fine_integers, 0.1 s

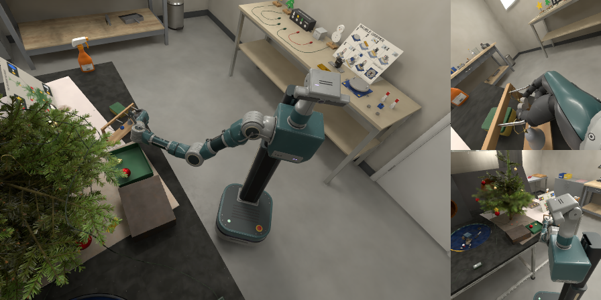R -116 -822 61, -46 -80 -38, -87 50 0, 14, tips 15 27 125, 15 67 125, 7 44 66, -10 41 59, -22 41 53. Base. Camera 806 -261 1137, -61 0 -80, -19 97 15
-11571,-82248,6111,10140,-17504,6803,1361,1525,2672,12459,1531,6673,12516,661,4393,6581,-1041,4147,5866,-2175,4072,5331,0,0,0

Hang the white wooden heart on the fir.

-11493,-81921,6510,10142,-17503,6799,0,1525,3308,12339,1620,5986,12354,658,4394,6566,-1059,4165,5835,-2142,4069,5330,-4,-4,1
